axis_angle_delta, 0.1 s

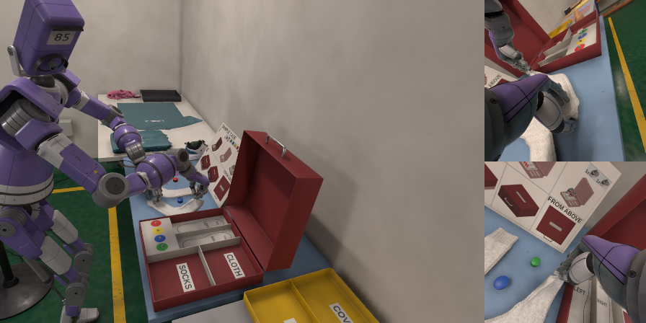R 577 -102 88, -7 0 -100, 100 5 -7, 0, tips 15 41 124, 24 50 126, 5 44 123, -10 43 56. L 391 13 20, 4 -6 -100, -60 79 -7, 41, tips 15 -19 124, 24 -75 126, 6 -74 125, -10 -40 66. Base. Camera 351 -1182 806, 32 84 -44, 95 -31 10

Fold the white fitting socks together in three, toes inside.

right position: 0.0 0.0 0.0; thumb: 0.3 2.1 -0.9; index: -0.4 -1.2 -0.5; middle: 0.0 -0.7 -0.4; ring: 0.0 0.0 0.0
left position: -0.1 0.0 -0.5; gripper: 4.0; thumb: 0.0 0.0 0.0; index: 0.0 -0.1 0.0; middle: 0.0 0.0 0.0; ring: 0.0 0.0 0.0
base: 0.0 0.0 0.0
